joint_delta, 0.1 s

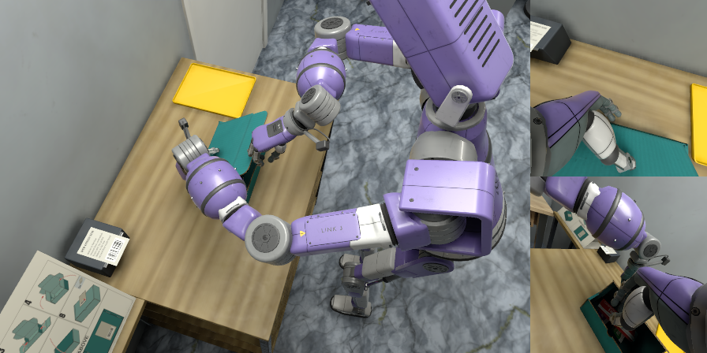R joints 83 22 -76 127 35 -94 66, 396 54 1065, 10 0 -99, 90 43 9, 8, tips 15 34 124, 24 59 125, 6 55 124, -10 40 66. L joints 82 24 -73 65 74 -68 84, 583 42 957, -24 -66 -71, -67 -41 61, 75, tips 16 -2 124, 24 -91 125, 6 -91 125, -10 -40 66. Torso joints 508. Base. Camera 225 572 1994, 15 -45 -88, -96 -29 -2

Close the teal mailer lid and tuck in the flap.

R493502493486485516494493t500504500i500495500m500498501r500500499 L501499500499499501499498t499499500i500500500m500500500r500499499 B500500500
